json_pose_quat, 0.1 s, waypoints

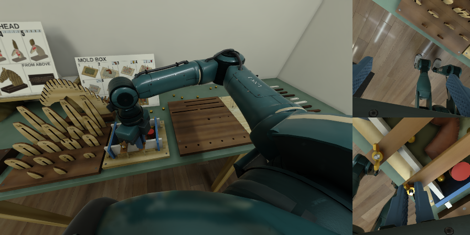R 378 -64 81, 0 0 -100, 68 -74 0, 11. L 438 325 298, 0 0 -100, 0 -100 0, 110. Base. Head -31 43. Camera 100 -43 439, 62 -38 -68, -52 -85 0
{"right": {"position": [0.378, -0.064, 0.081], "rotation": [0.001, 0.932, 0.363, 0.000], "gripper": 0.011}, "left": {"position": [0.438, 0.325, 0.298], "rotation": [0.000, -1.000, 0.000, 0.000], "gripper": 0.110}, "base": [0.000, 0.000, 0.000], "head": [-0.549, 0.750]}

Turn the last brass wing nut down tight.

{"right": {"position": [0.378, -0.064, 0.084], "rotation": [0.000, 0.934, 0.356, 0.000], "gripper": 0.008}, "base": [0.000, 0.000, 0.001], "head": [-0.548, 0.750]}
